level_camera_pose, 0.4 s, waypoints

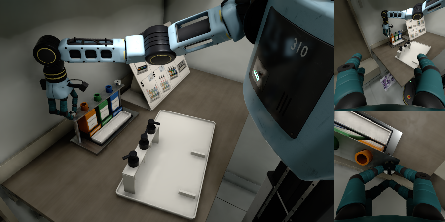R -308 497 585, 0 100 0, -7 0 -100, 18, tips 18 -17 129, 19 18 130, -19 4 126, -19 -5 126. L 8 269 37, -43 37 82, 90 8 44, 112, tips 19 66 131, 19 -66 131, -19 -66 131, -19 66 131. Base. Camera 1506, 3 63 78, 100 -5 0
R423624396500600500493500400018t500500500i500500500m500500500r500500500 L502567259457537582590508544112t500500500i500500500m500500500r500500500 B500500500

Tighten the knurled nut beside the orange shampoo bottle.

R423624396500600500489500401004t500508497i500486495m500491495r500509495
